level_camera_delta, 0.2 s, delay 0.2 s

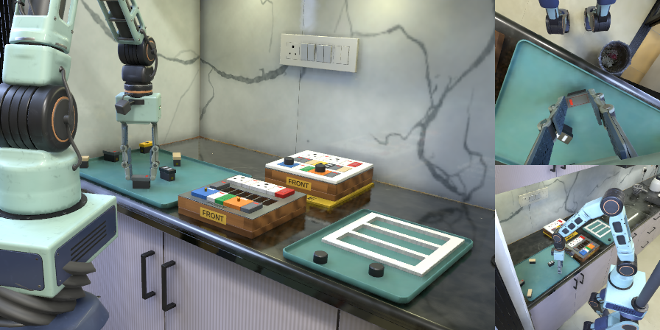R -243 373 1206, 0 100 0, -100 0 -3, 44. Base. Camera 421, 1 28 96, 100 -3 0

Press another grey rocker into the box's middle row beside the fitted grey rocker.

R500491500500500500490
